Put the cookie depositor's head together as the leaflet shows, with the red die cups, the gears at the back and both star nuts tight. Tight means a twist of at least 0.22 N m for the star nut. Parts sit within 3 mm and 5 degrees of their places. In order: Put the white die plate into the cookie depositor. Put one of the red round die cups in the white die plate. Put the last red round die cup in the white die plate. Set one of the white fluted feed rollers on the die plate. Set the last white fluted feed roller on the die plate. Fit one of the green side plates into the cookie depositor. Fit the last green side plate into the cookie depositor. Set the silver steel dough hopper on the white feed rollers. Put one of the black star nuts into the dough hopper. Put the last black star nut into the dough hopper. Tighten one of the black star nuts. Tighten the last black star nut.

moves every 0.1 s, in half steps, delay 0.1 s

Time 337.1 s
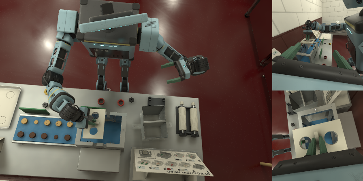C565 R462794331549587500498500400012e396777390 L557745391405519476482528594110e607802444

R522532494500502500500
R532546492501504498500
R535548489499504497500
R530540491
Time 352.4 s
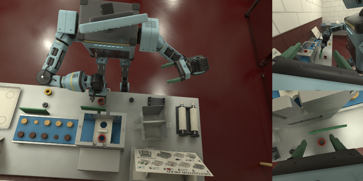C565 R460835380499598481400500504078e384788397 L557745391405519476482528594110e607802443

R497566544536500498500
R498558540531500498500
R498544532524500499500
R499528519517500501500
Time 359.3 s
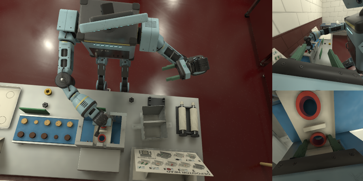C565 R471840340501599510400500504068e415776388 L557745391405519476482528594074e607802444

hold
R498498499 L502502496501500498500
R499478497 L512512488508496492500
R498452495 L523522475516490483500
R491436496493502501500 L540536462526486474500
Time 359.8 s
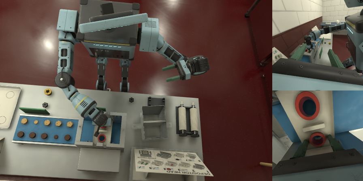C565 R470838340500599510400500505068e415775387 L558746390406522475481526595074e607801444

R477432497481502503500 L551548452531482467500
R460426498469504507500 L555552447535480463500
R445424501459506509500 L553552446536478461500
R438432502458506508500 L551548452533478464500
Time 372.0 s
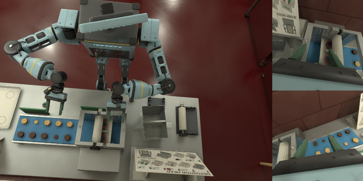C565 R400794343483558420402500521068e343758425 L500807338502567426400508504074e574784393

L611500510495488481500
L610502511497490481500
L610504511499490482500
L612508512500490485500e569478548
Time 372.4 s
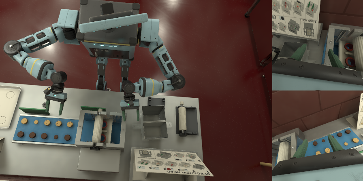C565 R400794343483558420402500521068e343758425 L524807340517563425402522496074e590781402

L609512513504490486500
L609516515507490488500
L606522516510490487500
L603528517514492488500
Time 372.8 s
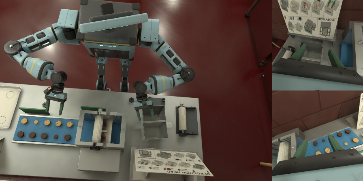C565 R400794343483558420402500521068e343758425 L548810344529564429406531489074e604777414

L603532519518492492500
L602538521521492496500
L599544522524492495500e535474551
L595550522529492497500
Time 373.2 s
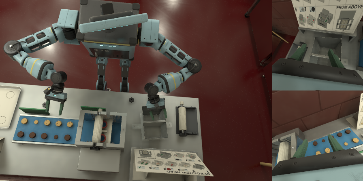C565 R400794343483558420402500521068e343758425 L570818349537571440408538489074e613772427

L592552523532494501500
L588556524534494501500
L582558526536494502500
L574558525535494504500
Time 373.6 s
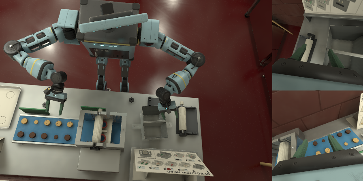C565 R400794343483558420402500521068e343758425 L588828353539582458409540493074e616770433

L568558524534494506500
L565556525536494507500
L560552523534494506500
L549542518528496505500
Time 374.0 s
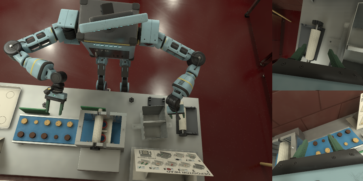C565 R400794343483558420402500521068e343758425 L603841359537592483407537499074e616770434

L536532513520498504500
L518516508510498502500
hold
hold
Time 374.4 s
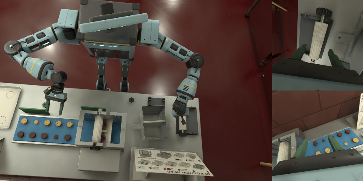C565 R400794343483558420402500521068e343758425 L611848362533594499406534502074e615772432

hold
L507520499
L516540498499500497500
L518548499
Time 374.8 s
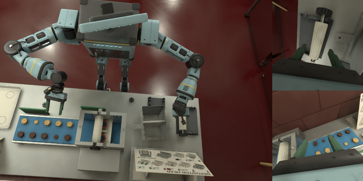C565 R400794343483558420402500521068e343758425 L612850362534594499406534502074e614774431

L520548500498498499500
L515544500e495508491
L513538501
L512532498
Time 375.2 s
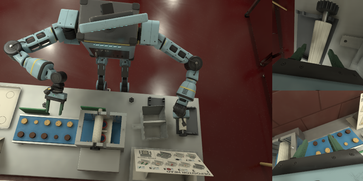C565 R400794343483558420402500521068e342758424 L616860362535594499406535501074e613776430

L511528500
L506518500
hold
L500500500
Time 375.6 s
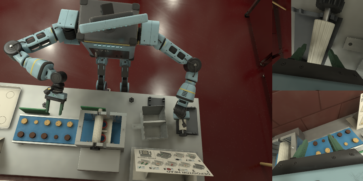C565 R400794343483558420402500521068e342758424 L618865362535594498406535501074e612778429

hold
L500500500500500500460
L500500500500500500460
L500500500500500500460
L500500500500500500460
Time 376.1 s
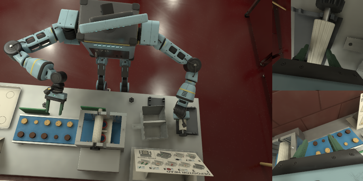C565 R400794343483558420402500521068e342758424 L618865362535594498406535501053e612778429

L500496500500500500490
L500476500500500500490
L499452497500500500490
L490434494498500504500
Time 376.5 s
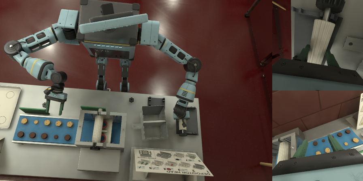C565 R400794343483558420402500521068e342758424 L618864362535594499406535501053e613777429

L473426491499500508500
L449426483498502514500
L426426475497502523500
L412428472499500528500
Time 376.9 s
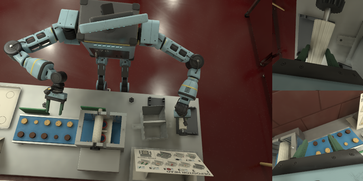C565 R400794343483558420402500521068e342758424 L610848359526597497403526502053e615772431

L408428470499500528500
L404430471497502527500
L403432472497502527500
L403434472498500525500e483490467
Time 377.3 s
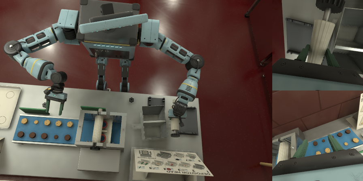C565 R400794343483558420402500521068e342758424 L590834353505600496400506502053e613770426

L401438472497500523500e481492464
L399442473498500521500e477496462
L397446476498500521500e472500458
L396446474499500519500e468498456
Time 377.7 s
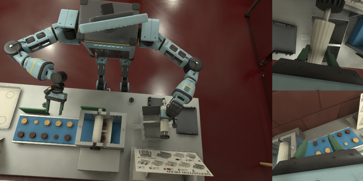C565 R400794343483558420402500521068e343758425 L569821347489599494401489502053e608769417

L397450476499500517500
L395450476499500517500
L396452478498500516500
L396452478498500516500
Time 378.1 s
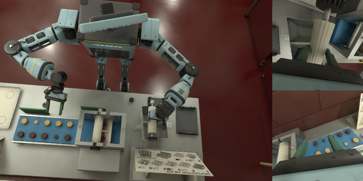C565 R400794343483558420402500521068e343758425 L549812342477597494403477502053e601770409

L395450476499500517500
L394454478500500515500
L393460477498500514500
L392472479501500513500
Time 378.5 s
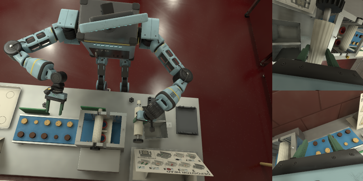C565 R400794343483558420402500521068e343758424 L523802335465593493406465502053e587769396

L392482479502500512500
L390496478503502508500
L391510480506504507500
L397522483507504505500
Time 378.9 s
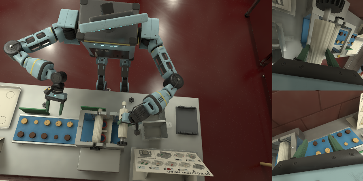C565 R400794343483558420402500521068e343758425 L499800330458591495409458502053e569770387

L408530486506502500500
L431528489504502500500
L455520494504502500500
L480510496
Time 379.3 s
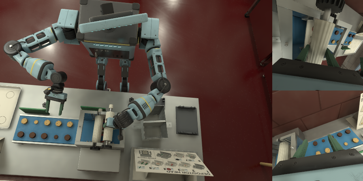C565 R400794343483558420402500521068e343758425 L482806327458591500409458502053e556771383

hold
L502496501
hold
hold
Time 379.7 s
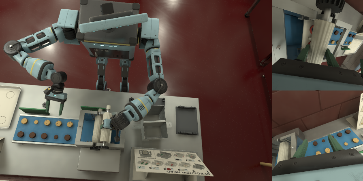C565 R400794343483558420402500521068e343758425 L480808326458591501409458502053e552771383

hold
L502512501497500501500
L503526499
L502530501
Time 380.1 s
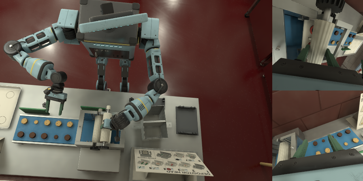C565 R400794343483558420402500521068e343758425 L480811326458591500409458502053e553773383

L500524500
L499522502
L499524502
L500532500
